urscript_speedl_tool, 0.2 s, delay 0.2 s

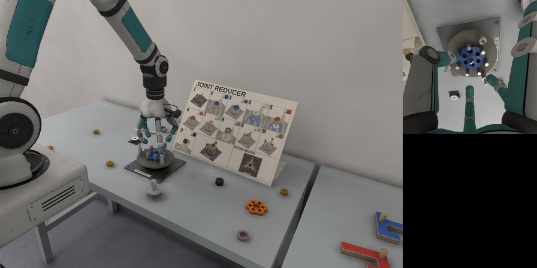R -132 448 883, 1 100 1, -100 1 4, 66, tips 0 -41 147, 108 -35 134, 24 33 146, -24 33 146, -111 -36 131. Base. Camera 565, 2 43 90, 100 -5 0

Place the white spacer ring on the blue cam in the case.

speedl(in_tool([-0.076, 0.149, -0.063, 0.30, -0.94, 0.29]), a=5)
rq_move(179)
set_thumb([0.000, 0.011, -0.012])
set_index([-0.005, 0.001, 0.005])
set_middle([-0.004, -0.004, -0.010])
set_ring([0.004, -0.005, -0.009])
set_little([0.006, 0.000, 0.005])
set_base([0.000, 0.000, 0.00])
